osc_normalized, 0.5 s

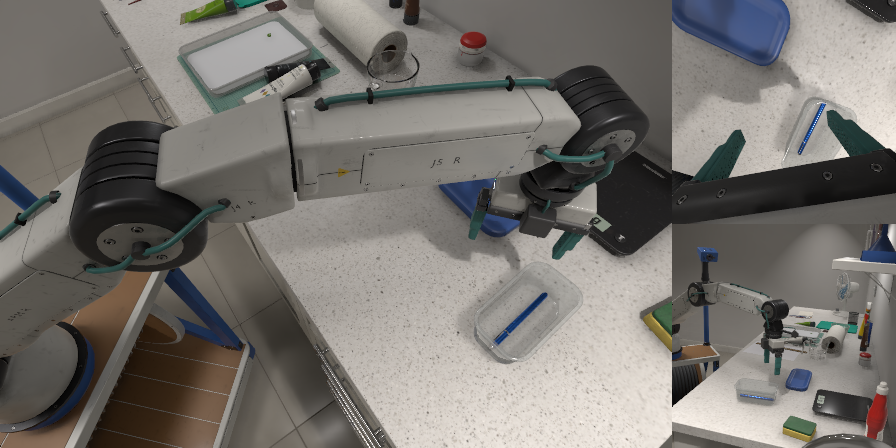R 979 259 116, 0 0 -100, 99 -13 0, 106. Camera 817 -82 626, -16 53 -83, 98 20 -7

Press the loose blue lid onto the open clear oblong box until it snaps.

[-0.053, 0.372, -0.012, 0.006, -0.002, 0.564, -1.00]
